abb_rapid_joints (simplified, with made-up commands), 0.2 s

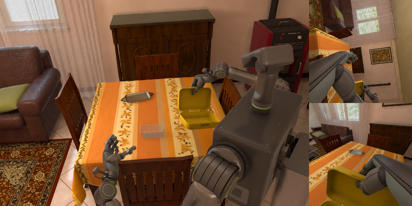R joints 8 65 115 52 -65 74, 605 -492 328, 27 46 -84, 83 -56 -4, 0, tips 18 46 146, 23 63 149, 4 62 147, -15 60 144, -34 62 129. L joints 9 28 114 105 -47 60, 558 182 431, -9 -92 39, -94 21 27, 114, tips 16 32 135, 25 -144 135, 5 -144 136, -15 -145 132, -33 -139 110. Torso joints 920. Camera -134 777 1214, 54 -64 -55, -79 -61 -5
T_ROB_R: MoveAbsJ [7.9,65.4,115.4,52.1,-65.0,73.8], v10, fine, tool0;
T_ROB_R: g_MoveTo 0.0;
T_ROB_R: Set_thumb [17.7,46.2,146.5];
T_ROB_R: Set_index [23.3,63.3,148.5];
T_ROB_R: Set_middle [4.3,61.9,147.5];
T_ROB_R: Set_ring [-14.8,60.5,143.9];
T_ROB_R: Set_little [-33.8,61.7,129.5];
T_ROB_L: MoveAbsJ [8.9,27.7,114.2,104.9,-46.7,59.6], v10, fine, tool0;
T_ROB_L: g_MoveTo 114.2;
T_ROB_L: Set_thumb [15.9,32.5,135.5];
T_ROB_L: Set_index [24.8,-143.6,135.0];
T_ROB_L: Set_middle [5.2,-143.8,136.4];
T_ROB_L: Set_ring [-15.1,-145.0,131.6];
T_ROB_L: Set_little [-33.3,-138.9,110.2];
Set_torso [920.4];

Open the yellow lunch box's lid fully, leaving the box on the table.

T_ROB_R: MoveAbsJ [3.0,62.8,114.1,46.9,-64.8,66.9], v300, fine, tool0;
T_ROB_R: Set_thumb [21.5,70.4,136.7];
T_ROB_R: Set_index [24.0,46.2,141.0];
T_ROB_R: Set_middle [5.6,55.8,144.1];
T_ROB_R: Set_ring [-13.9,55.6,142.3];
T_ROB_R: Set_little [-32.9,59.8,128.7];
T_ROB_L: MoveAbsJ [8.9,27.8,114.2,105.0,-46.6,59.5], v10, fine, tool0;
T_ROB_L: Set_thumb [17.5,33.1,134.9];
T_ROB_L: Set_index [24.7,-143.5,135.1];
T_ROB_L: Set_middle [5.3,-143.5,136.5];
T_ROB_L: Set_ring [-15.0,-145.0,131.7];
T_ROB_L: Set_little [-33.8,-141.0,108.0];
